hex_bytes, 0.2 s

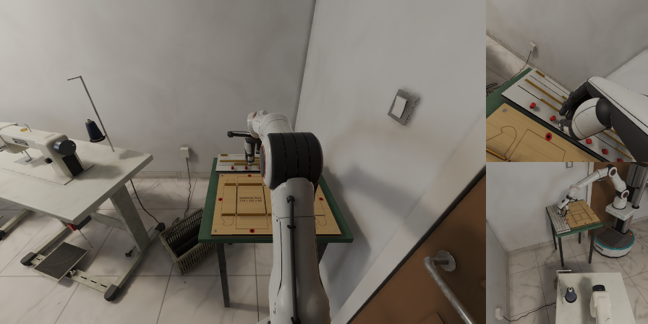R 37 590 823, -1 100 -3, -1 3 100, 6, tips 21 53 176, 33 80 178, 9 80 178, -14 58 94, -30 56 85. Base. Head -23 36. Camera 1473, 0 59 81, 100 0 0

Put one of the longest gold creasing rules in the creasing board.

7F790D835800800800F3F800800800800800800800800800800800800800800800800800800800800
